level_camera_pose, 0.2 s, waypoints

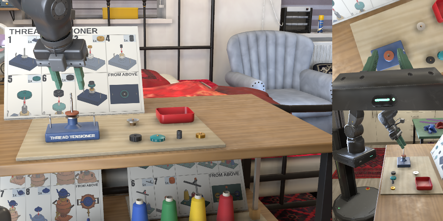R -236 183 996, 4 85 53, 100 0 -7, 45. Camera 328, 0 24 97, 100 0 0
R441546499504585553600500493045

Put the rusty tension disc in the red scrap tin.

R441550499
